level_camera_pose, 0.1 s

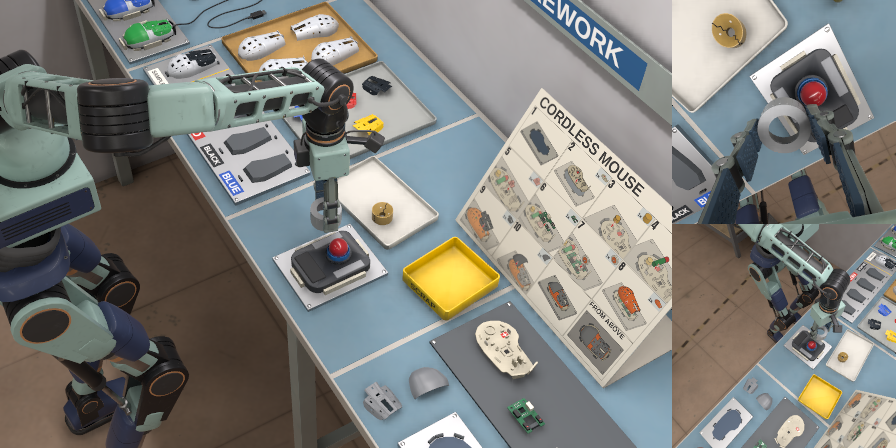R -14 1228 1106, 0 100 0, 22 0 -97, 53. Camera 1334, 0 75 66, 100 0 0
R496807526500600500522500403053

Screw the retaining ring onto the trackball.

R500809519501600499529499404044
